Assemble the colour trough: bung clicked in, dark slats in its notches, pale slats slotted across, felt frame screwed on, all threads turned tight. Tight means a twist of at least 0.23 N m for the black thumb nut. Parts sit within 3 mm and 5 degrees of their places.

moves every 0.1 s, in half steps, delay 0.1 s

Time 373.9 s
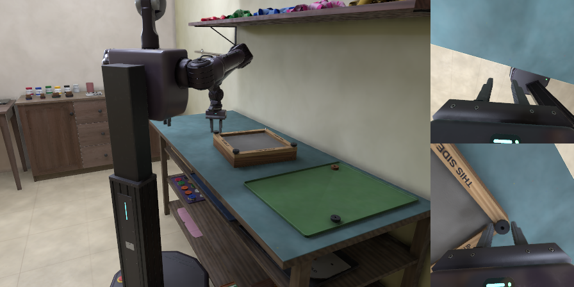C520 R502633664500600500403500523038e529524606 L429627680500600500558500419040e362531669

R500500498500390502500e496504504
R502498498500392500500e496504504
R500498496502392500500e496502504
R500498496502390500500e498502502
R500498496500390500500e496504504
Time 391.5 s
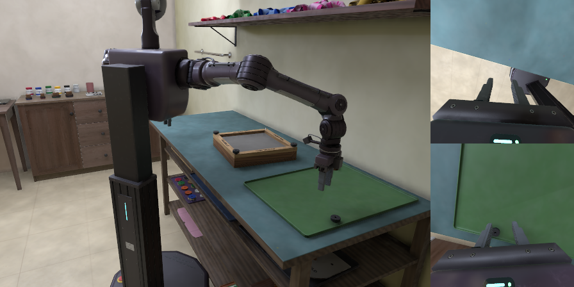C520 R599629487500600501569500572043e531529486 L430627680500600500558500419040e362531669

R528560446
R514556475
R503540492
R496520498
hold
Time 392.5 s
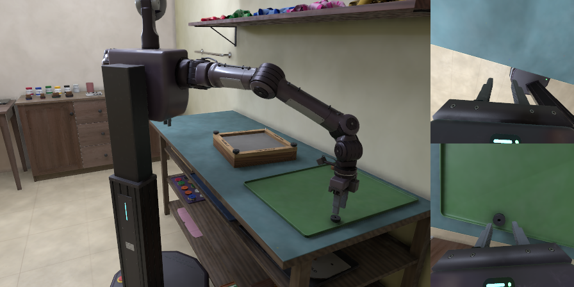C520 R606642473500600500570500571043e542536494 L430627680500600500558500419040e362531669

R494498504e498506496
hold
hold
hold
hold
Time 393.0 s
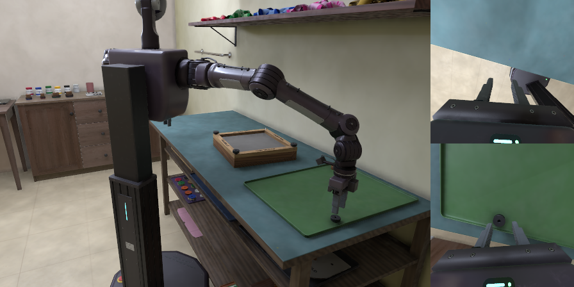C520 R606642474500600500570500571043e541537494 L430627680500600500558500419040e362532669

R492512495
R486526493
R488530495
R492528495
R496522498
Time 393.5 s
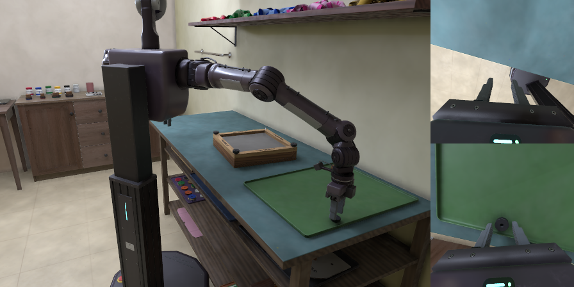C520 R604647473500600500570500571043e541538494 L430627680500600500558500419040e362532669

R498516500
hold
hold
hold
R496498498500500500460
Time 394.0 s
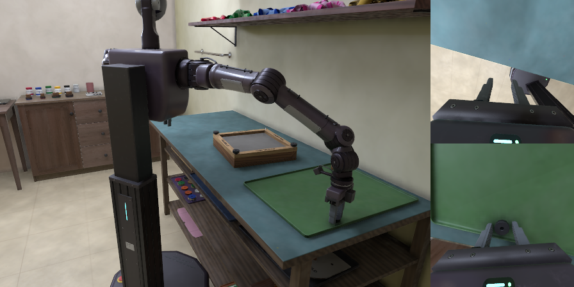C520 R604651473500600500570500571043e543540495 L430627680500600500558500419040e362532669

R496498500500500500460
R498498502500500500460
hold
R498498500500500500461
hold
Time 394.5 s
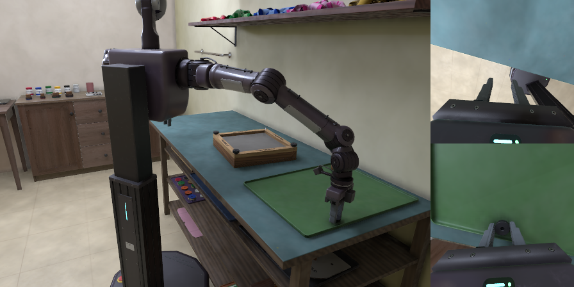C520 R604651473500600500570500571032e543540495 L430627680500600500558500419040e362532669

hold
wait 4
R496482498
R496464498
R496442500
R496426500
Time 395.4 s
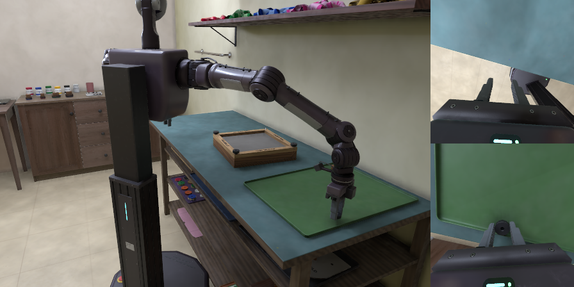C520 R604646473500600500570500571032e542538494 L430627680500600500558500419040e362532669

R496420500
R498426500e487474489
R498444500e491486491
R498464500
R498482500
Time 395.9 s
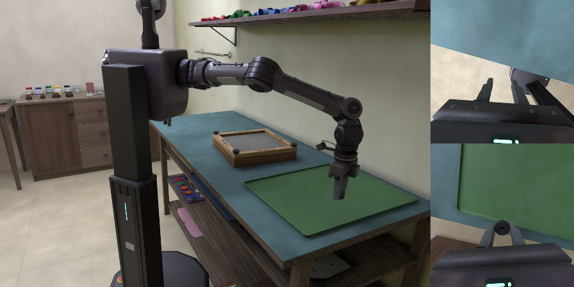C520 R604628473500600500570500571032e537531490 L430627680500600500558500419040e362531669

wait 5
R496498498
hold
hold
hold
B503503505
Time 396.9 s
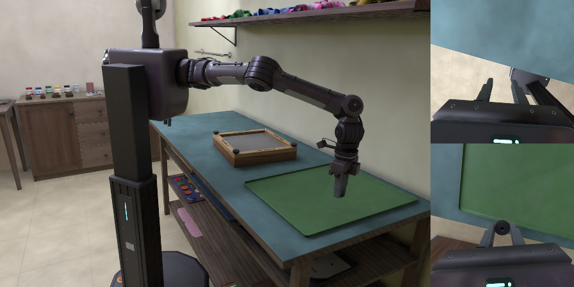C520 R604627473500600500570500571032e536530489 L430627680500600500558500419040e362531669

B511510517
B521521535
B530530550
B535536559
B536537560
